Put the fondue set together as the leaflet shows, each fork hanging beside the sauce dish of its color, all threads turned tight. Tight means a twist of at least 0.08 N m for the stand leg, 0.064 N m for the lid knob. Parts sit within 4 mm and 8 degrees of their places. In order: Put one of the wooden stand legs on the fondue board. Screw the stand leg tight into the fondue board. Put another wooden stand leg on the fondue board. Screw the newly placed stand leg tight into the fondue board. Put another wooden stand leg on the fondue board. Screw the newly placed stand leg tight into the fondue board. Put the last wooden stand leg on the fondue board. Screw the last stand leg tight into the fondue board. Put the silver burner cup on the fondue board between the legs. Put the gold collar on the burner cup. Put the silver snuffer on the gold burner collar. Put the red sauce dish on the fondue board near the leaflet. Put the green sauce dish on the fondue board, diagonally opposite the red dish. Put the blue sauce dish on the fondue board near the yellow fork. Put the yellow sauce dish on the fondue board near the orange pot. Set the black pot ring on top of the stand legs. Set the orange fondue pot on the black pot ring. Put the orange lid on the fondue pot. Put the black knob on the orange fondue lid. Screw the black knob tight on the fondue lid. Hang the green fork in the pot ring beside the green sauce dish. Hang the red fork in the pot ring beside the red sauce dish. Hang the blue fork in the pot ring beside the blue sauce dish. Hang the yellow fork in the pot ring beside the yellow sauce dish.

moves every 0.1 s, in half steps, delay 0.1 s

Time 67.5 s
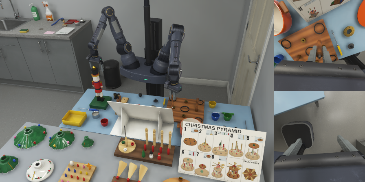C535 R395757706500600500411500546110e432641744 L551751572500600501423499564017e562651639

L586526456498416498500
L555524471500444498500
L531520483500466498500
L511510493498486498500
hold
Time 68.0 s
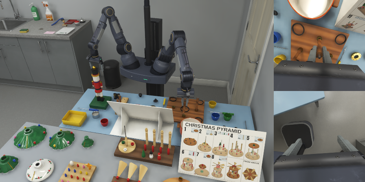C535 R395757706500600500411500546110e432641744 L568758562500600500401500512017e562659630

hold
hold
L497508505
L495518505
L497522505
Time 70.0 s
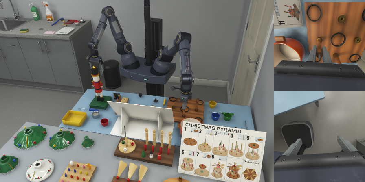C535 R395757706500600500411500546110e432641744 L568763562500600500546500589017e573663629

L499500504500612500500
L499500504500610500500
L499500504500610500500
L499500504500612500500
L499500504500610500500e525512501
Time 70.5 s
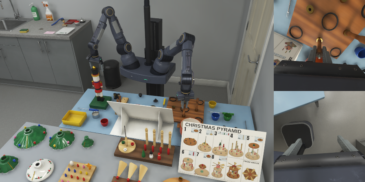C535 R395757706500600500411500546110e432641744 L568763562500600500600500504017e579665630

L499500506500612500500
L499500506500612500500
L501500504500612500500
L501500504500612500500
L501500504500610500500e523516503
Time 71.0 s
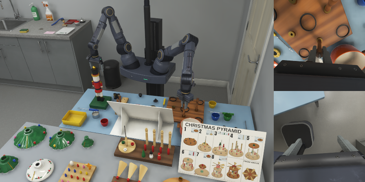C535 R395757706500600500411500546110e432641744 L567763562500600500560500420017e585668630

L501500504500610500500
L501500504500614500500
L501500504500614500500
L501500504500614500500
L501500504500610500500e523520501
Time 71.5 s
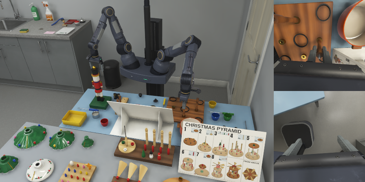C535 R395757706500600500411500546110e432641744 L567763562500600500450500413017e590672630

L500500502500610500500
L500500502500610500500
L500500502500612502500
L500500502500602502510
L500500502500564500509
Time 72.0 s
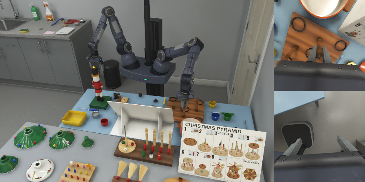C535 R395757706500600500411500546110e432641744 L568763563500600500400500499017e595677631

L498500502500522500500
hold
hold
L500498502
L500496502500492500500
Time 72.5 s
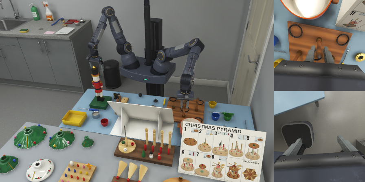C535 R395757706500600500411500546110e432641744 L568763563500600500402500518026e596678631

L500498502500452500500e498498500
L500498502500410500500
L500498502500392500500
L500496500500390500500
L500498502500388500500
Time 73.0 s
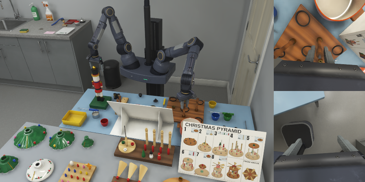C535 R395757706500600500411500546110e432641744 L568763563500600500411500453026e594676631

L498498502500390498500e484486500
L498498502500388498500
L500498502500388500500
L500498502500390500500
L500498502500388500500
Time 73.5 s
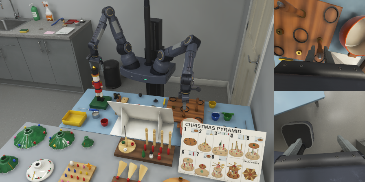C535 R395757706500600500411500546110e432641744 L568763563500600500497500400026e589671630

L500498502500388500500
L500498502500388500500e485490497
L500498502500388500500
L500498502500388500500
L500498500500390500500
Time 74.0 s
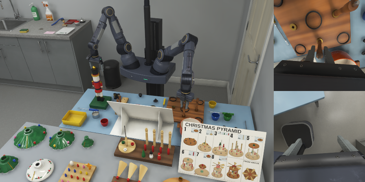C535 R395757706500600500411500546110e432641744 L568763563500600500585500448026e584668630

L500498502500388500500
L500498502500386500500
L500498502500388500500e483494498
L500498502500388500500
L500498502500388500500
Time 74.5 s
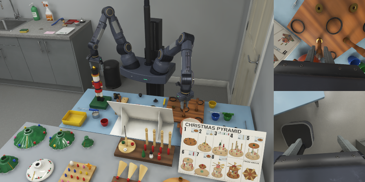C535 R395757706500600500411500546110e432641744 L568763563500600500587500549026e578665630

L498498502500388500500
L500498502500388500500
L500498502500388500500
L500498500500388500500
L500498502500390500500e483496496
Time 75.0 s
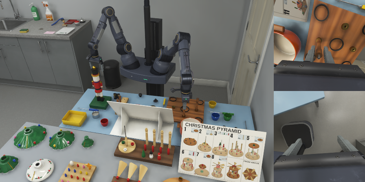C535 R395757706500600500411500546110e432641744 L568763563500600500499500600026e571662629

L500498502500390500500
L500498502500388500500
L498498502500388500500
L500498502500388500500
L500498502500398500474
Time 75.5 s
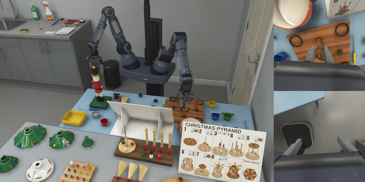C535 R395757706500600500411500546110e432641744 L567763563499600500413499549026e565661628

L500498502500434500500
L500500502500474500500
hold
hold
hold
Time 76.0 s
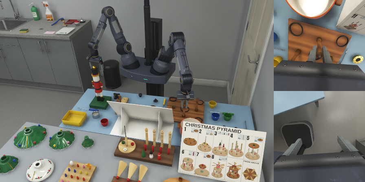C535 R395757706500600500411500546110e432641744 L568763563499600500401499511017e561661627

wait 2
L500498502500548500500e517502502
L500500502500594500500
L500500502500610500500
L498500502500614500500
L498500502500614500500
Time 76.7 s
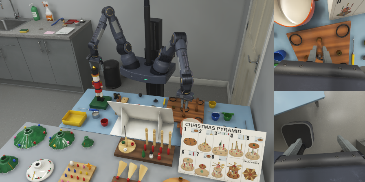C535 R395757706500600500411500546110e432641744 L568763563500600500415500553017e565661628

L498500502500610500500
L498500502500612500500e530508504
L497500503500614502500
L497500503500614502500
L497500505500612502500
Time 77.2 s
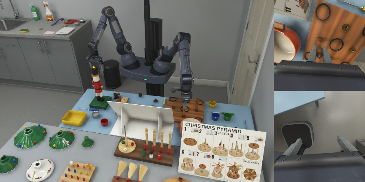C535 R395757706500600500411500546110e432641744 L568763562500600500516500599017e572663629

L497500505500610502500
L497500505500610500500
L497500505500614500500
L499500506500612502500e527512502
L499500506500612500500
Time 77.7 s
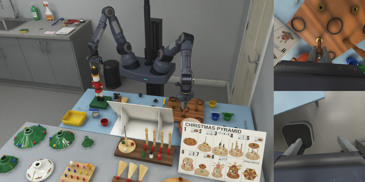C535 R395757706500600500411500546110e432641744 L568763562500600500594500535017e577665629

L499500506500614500500
L499500506500610500500
L499500506500612500500e525516501
L501500506500610500500
L501500506500610500500
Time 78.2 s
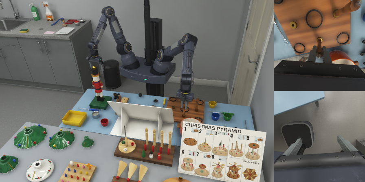C535 R395757706500600500411500546110e432641744 L567763562500600500582500443017e584668630

L501500506500612500500
L501500504500612500500
L503500503500610500500
L503500503500614500500e525520501
L503500503500612500500
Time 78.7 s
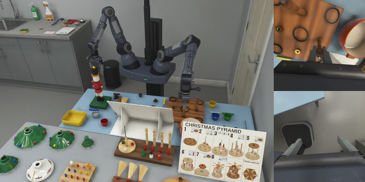C535 R395757706500600500411500546110e432641744 L567763562500600500481500402017e589671630

L503500503500612500500
L502500502500610500500
L500500502500612500500
L500500502500610500500e520522499
L500500502500604500510
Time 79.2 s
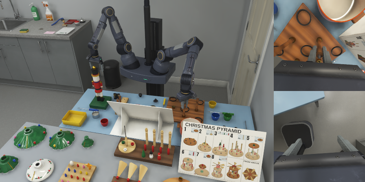C535 R395757706500600500411500546110e432641744 L567763563500600500409500458017e594676631

L500500502500566500509
hold
hold
L498498500500492500500
L498498500500454500500
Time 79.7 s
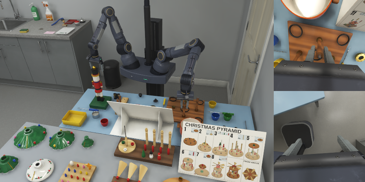C535 R395757706500600500411500546110e432641744 L568764563500600500402500518026e597679631

L500498502500412500500
L500496502498390500500
L500496502498388500500e486484501
L500498502500386500500
L500498502500386500500
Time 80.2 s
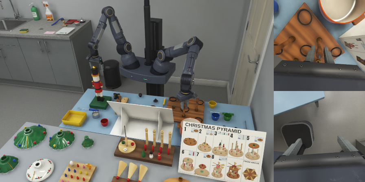C535 R395757706500600500411500546110e432641744 L568763563500600500416500445026e593675631

L500498502500388500500
L498498502500388500500
L498498502500390500500e485488497
L500498502500388500500
L500498502500388500500
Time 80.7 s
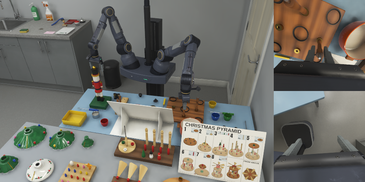C535 R395757706500600500411500546110e432641744 L567763563500600500507500400026e588671630

L500498502500388500500
L500498502500390500500
L500498502500390500500
L500498502500390500500e483494498
L500498502500388500500
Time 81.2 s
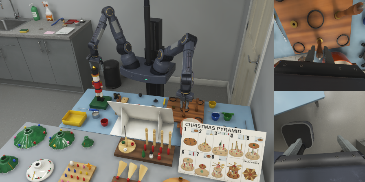C535 R395757706500600500411500546110e432641744 L568763563500600500590500457026e582667630

L500498502500388500500
L500498502500390500500
L500498502500388500500
L500498502500388500500
L500498502500388500500e483494498
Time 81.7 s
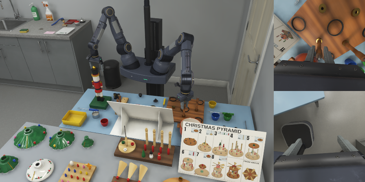C535 R395757706500600500411500546110e432641744 L568764563500600500581500558026e576664629

L500498502500388500500
L500498502500388500500
L498498500500390500500
L500498502500388500500
L500498502500390500500
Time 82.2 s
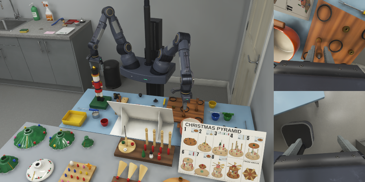C535 R395757706500600500411500546110e432641744 L568763563500600501500499600026e570663628

L500498502500390500500
L500498502500386498500e479496497
L500500502500388498500
L500500502500398500474
L500498502500436500500
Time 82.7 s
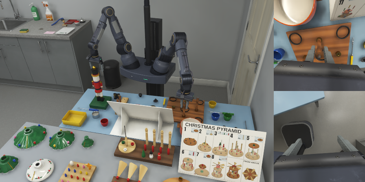C535 R395757706500600500411500546110e432641744 L568763563500600500413500548026e564661628

L500498502500476500500
hold
hold
hold
hold
hold
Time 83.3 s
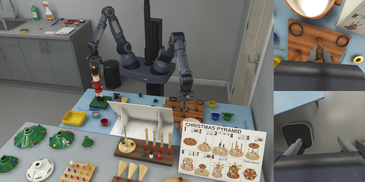C535 R395757706500600500411500546110e432641744 L568763563500600500401500511017e561661627

L500498502500548500500
L500500502500594500500
L500500502498610500500
L500500502498612500500
L498500502500612500500e530506504
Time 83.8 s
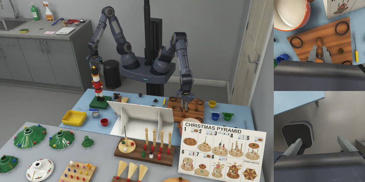C535 R395757706500600500411500546110e432641744 L568763563500600500429500571017e565661628

L498500502500610500500
L498500502500610502500
L498500502500610502500
L499500504500612500500
L499500504500614500500
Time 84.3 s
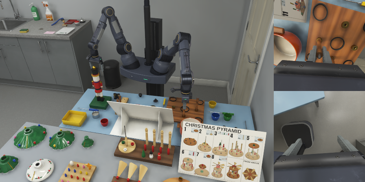C535 R395757706500600500411500546110e432641744 L568763562500600500526500596017e572663629

L499500504500612500500e527510502
L499500504500612500500
L499500504500612500500
L499500504500614500500
L499500504500610500500
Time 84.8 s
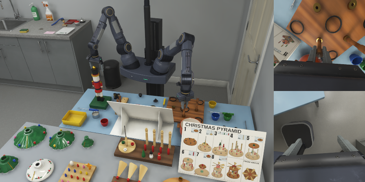C535 R395757706500600500411500546110e432641744 L568763562500600500597500523017e578665629

L499500504500610500500
L499500504500612500500e525516501
L501500504500612500500
L501500504500610500500
L501500504500612500500
